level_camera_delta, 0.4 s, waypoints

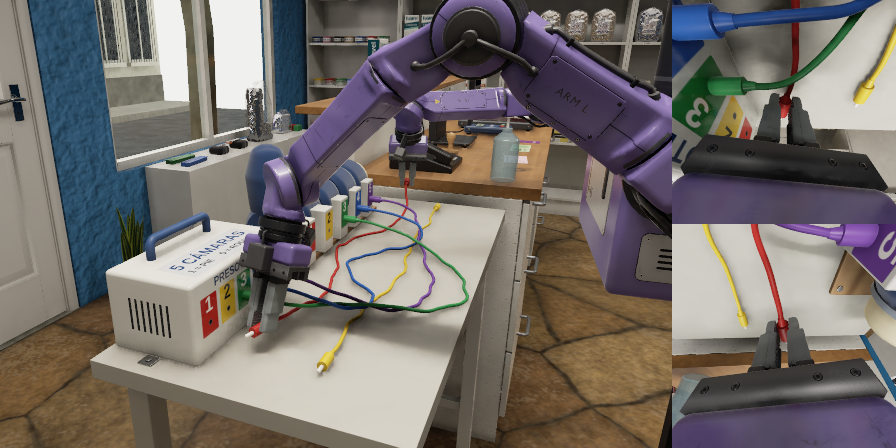R 189 335 1376, 5 94 34, -99 0 16, 14. L -108 384 696, -20 94 -28, 81 0 -59, 14. Base. Camera 428, 0 32 95, 100 0 0

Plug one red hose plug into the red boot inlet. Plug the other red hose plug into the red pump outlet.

R439498354500454500486 L507464492500546499486 B500500500
